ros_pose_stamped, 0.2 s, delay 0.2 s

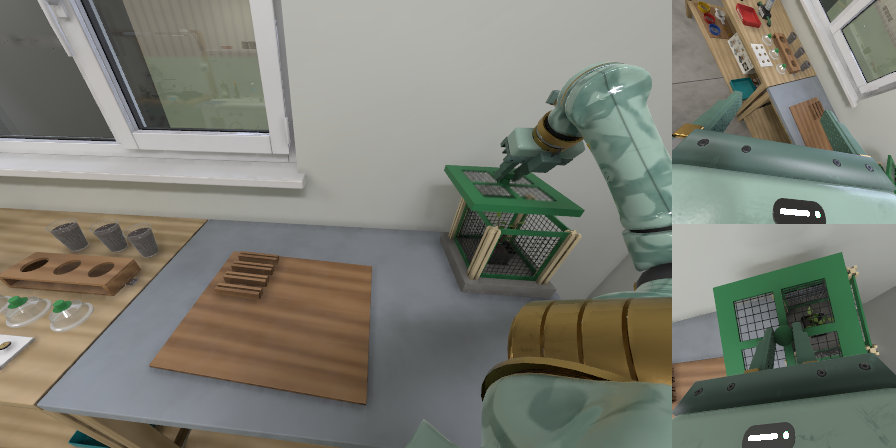R 279 -683 303, 39 -42 -82, -75 -67 -1, 25. L 302 364 425, 84 -22 -50, 1 -91 43, 110. Base. Head -42 35. Camera 168 -59 523, 60 -55 -58, -67 -74 0
right_pose: {position: {x: 0.2795, y: -0.6826, z: 0.3031}, orientation: {x: 0.871, y: -0.392, z: 0.274, w: 0.116}}
right_gripper: {position: 0.0248}
left_pose: {position: {x: 0.3023, y: 0.3643, z: 0.4249}, orientation: {x: 0.858, y: 0.109, z: 0.465, w: 0.189}}
left_gripper: {position: 0.1100}
base: {forward: 0.0000, left: 0.0000, turn_left: 0.000}
head: {pan: -0.740, tilt: 0.615}

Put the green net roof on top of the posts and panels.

right_pose: {position: {x: 0.2450, y: -0.7468, z: 0.2655}, orientation: {x: 0.871, y: -0.388, z: 0.277, w: 0.121}}
right_gripper: {position: 0.0015}
left_pose: {position: {x: 0.3024, y: 0.3643, z: 0.4245}, orientation: {x: 0.858, y: 0.109, z: 0.465, w: 0.188}}
base: {forward: -0.0001, left: -0.0002, turn_left: 0.000}
